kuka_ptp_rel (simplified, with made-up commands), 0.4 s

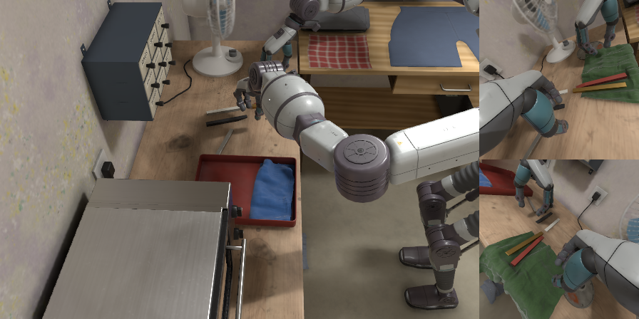R joints 85 71 -67 104 77 -48 9, 718 -365 880, -3 6 -100, 91 42 0, 24, tips 21 36 153, 30 80 155, 6 80 155. L joints 106 22 -90 86 70 -50 17, 798 -126 888, -1 0 -100, -63 78 1, 46, tips 21 -25 153, 30 -91 154, 6 -91 154. Torso joints 438. Base. Camera 700 984 1855, 9 -67 -74, -100 -9 -4

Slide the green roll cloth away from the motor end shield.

R: PTP_REL {A1 -1.75, A2 2.90, A3 -0.01, A4 2.90, A5 -0.44, A6 1.88, A7 5.11}
R: GRIP(23.5)
L: PTP_REL {A1 -0.31, A2 -3.24, A3 0.14, A4 -0.68, A5 7.86, A6 0.82, A7 -13.36}
L: GRIP(46.2)
SET_torso({t1 -1.2})
